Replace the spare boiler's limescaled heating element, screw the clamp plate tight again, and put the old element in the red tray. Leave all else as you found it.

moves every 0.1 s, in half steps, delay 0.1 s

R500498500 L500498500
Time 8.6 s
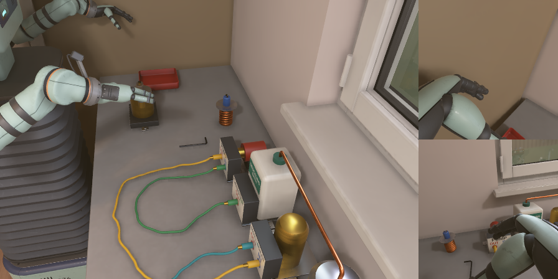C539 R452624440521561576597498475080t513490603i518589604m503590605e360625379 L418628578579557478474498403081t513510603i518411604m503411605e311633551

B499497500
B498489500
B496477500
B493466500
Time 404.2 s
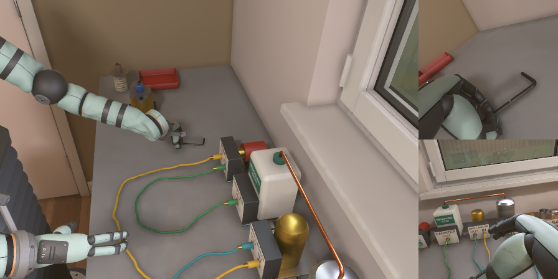C539 R453629337520562576597498475080t513490603i518589604m503590605e364623267 L478690469528596506494509401000t515470591i516456592m506462552e395622446

Lt500506501i499491500m500501505
Lt500504500m500502506
Lt500501500m499501506
Lm499500505
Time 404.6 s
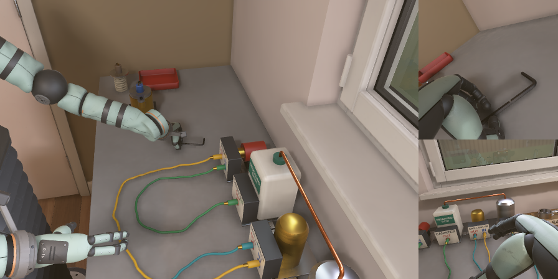C539 R453629337520562576597498475080t513490603i518589604m503590605e364623267 L478690470528596506494509401008t515475591i515447592m506463557e395622446

hold
Lm500500502
hold
hold
L499482502
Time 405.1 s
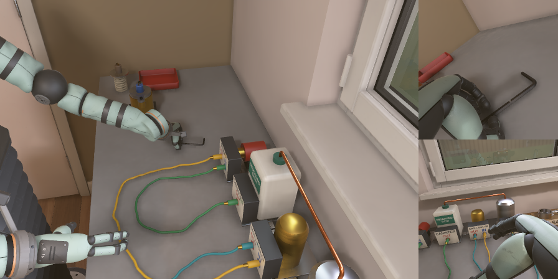C539 R453629337520562576597498475080t513490603i518589604m503590605e364623267 L478690470528596506494509401008t515475591i515446592m505464562e395622446

L499464502
L497448500
L497436500
L497440500
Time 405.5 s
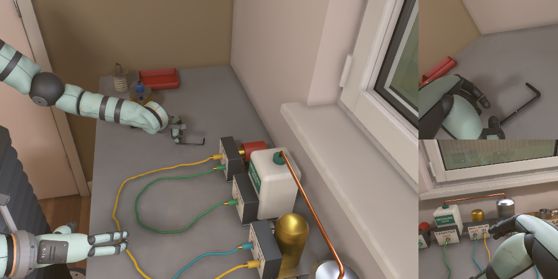C539 R453629337520562576597498475080t513490603i518589604m503590605e364623267 L478682470528596506494508401008t515475591i515446592m505464562e392624447

L497452500
L500472500
hold
hold
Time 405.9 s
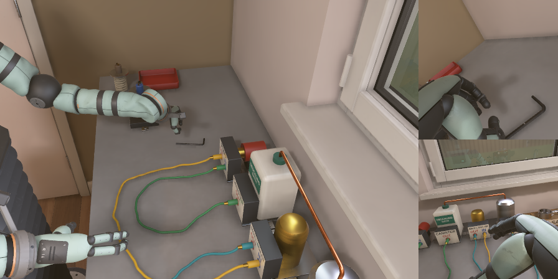C539 R453629337520562576597498475080t513490603i518589604m503590605e364623267 L478673470528596506494508401008t515475591i515446592m505464562e389626448

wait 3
Lt500501501i500499501m500500501
Lt500506506i499492508m500500508
Lt500516513i501479513m499488529
Lt501529512i503472510m499463540
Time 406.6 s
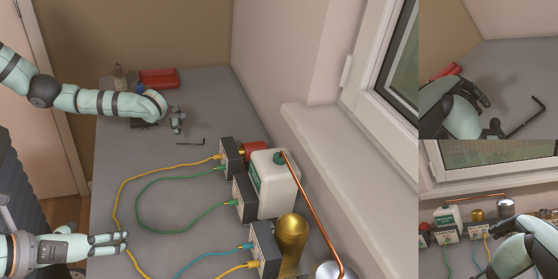C539 R453629337520562576597498475080t513490603i518589604m503590605e364623267 L478674470528596506494508401014t515479595i514440598m505464568e389626447

Lt499526506i505476503m500451531
Lt498519500i505487499m501459513
hold
Li501498500m501491500
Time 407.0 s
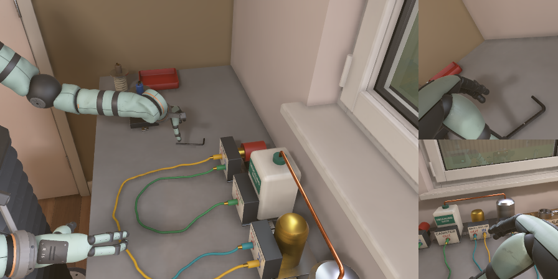C539 R453629337520562576597498475080t513490603i518589604m503590605e364623267 L478674470528596506494508401081t514508604i519412605m505416605e389626447

hold
hold
hold
L497476500t500495501i500508501m500506500e498500506
L496450502t500490501i500514501m500511500e497502508
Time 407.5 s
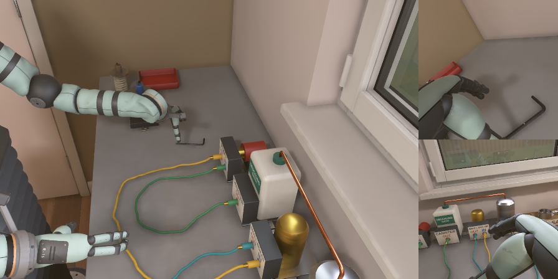C539 R453629337520562576597498475080t513490603i518589604m503590605e364623267 L478674470528596506494508401081t513510603i520411604m505410606e389626447

L491428508502504501500t499487501i500513501m500511500
L484416518505510504500t499488500i500511500m500511500
L471418536508518506500t500489500i500510500m500512500e474508538
L458426554510528510500t500495500i500503500m500511500e463508560
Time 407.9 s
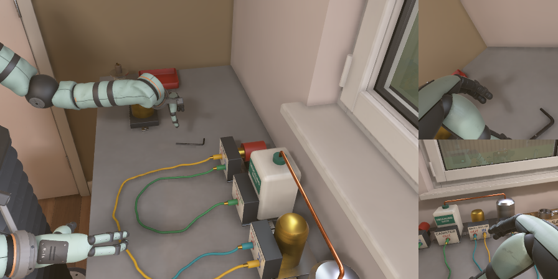C539 R453629337520562576597498475080t513490603i518589604m503590605e364623267 L476660471527596507490510401060t513497605i520427606m505423606e387627449

L448446568515536513500t500495500i500503500m500505500e448508574
L440466578517540515500m500503500e436504584
L437480583515542516500t500501500i500500499e425494592
L434488583515542516500t500495499i500503499m500504499e420482595
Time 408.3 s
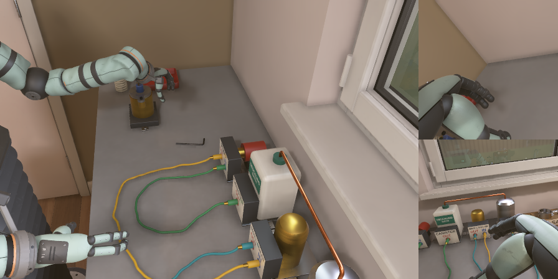C539 R453629337520562576597498475080t513490603i518589604m503590605e364623267 L465648485520597511464518408045t513490605i520432606m505432606e375629465

L435492582515542516500t500498500i500501500m500501500e416468595
L435492582515542516500t500496499i500502500m500502499e414456591
L435492582517544515500t500501500i501500500m500499500e413444585
L435492582517544515500t500501500e413434578
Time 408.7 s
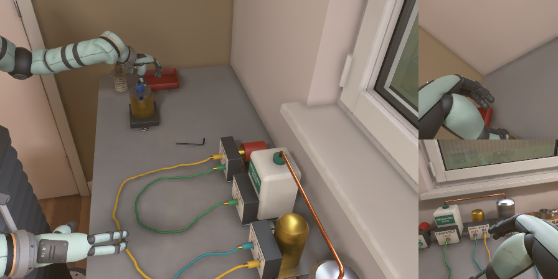C539 R453629337520562576597498475080t513490603i518589604m503590605e364623267 L451646504513598517435521427041t513487604i520434605m505435605e357622486

L435492582515542516500i500499500e419424570
L435492582515542516500m500499500
L434492580515544516500
L435490579517544517500
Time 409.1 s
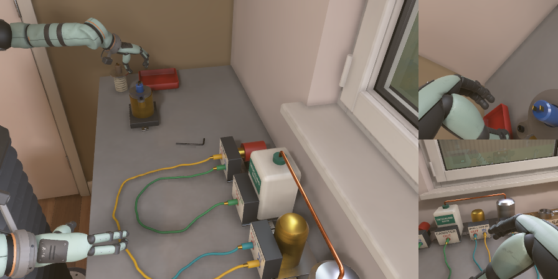C539 R453629337520562576597498475080t513490603i518589604m503590605e364623267 L437646522508596526413519455042t513488604i520434605m505434605e338606501

L436490580517544515500
L436492580517542515500
L438492574515540516500
L442492569514540515500
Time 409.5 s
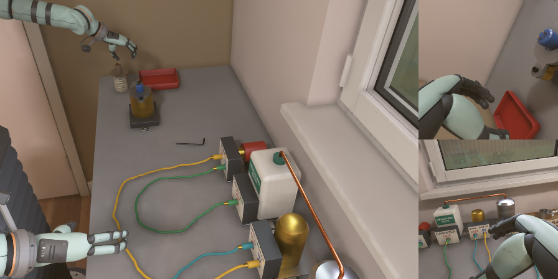C539 R453629337520562576597498475080t513490603i518589604m503590605e364623267 L422645540507593536401511489042t513488604i520433605m505433605e328584508

L451504563513534512500
L460522555511526508500
L474538533508518506500
L486540512
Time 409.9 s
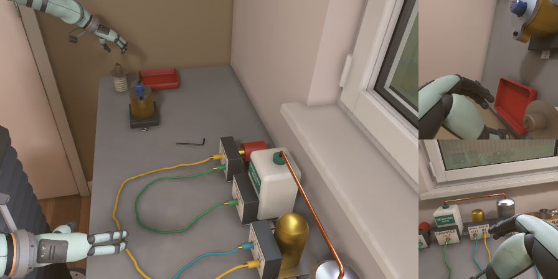C539 R453629337520562576597498475080t513490603i518589604m503590605e364623267 L411647554508590543401502514042t513488604i520433605m505433605e328573510

L497526500
hold
hold
L500496497
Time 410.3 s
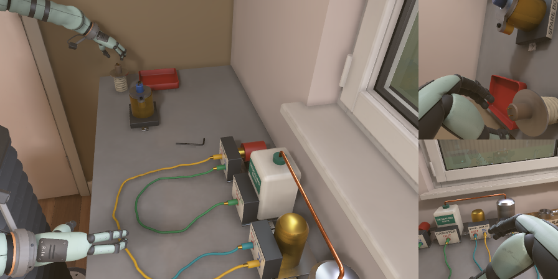C539 R453629338521562576597498475080t513490603i518589604m503590605e364623267 L410653556508590544402501518042t513488604i520433605m505433605e328580509

hold
L500500497
L502514497
L504528498502502501500
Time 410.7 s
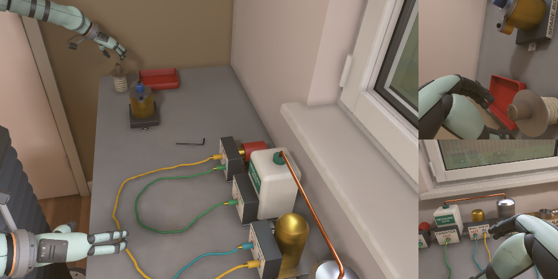C539 R453629337520562576597498475080t513490603i518589604m503590605e364623267 L410654556508590544402500518042t513488604i520433605m505433605e328581509

L502536497
L500536497500500500500
L500528497
L500518497
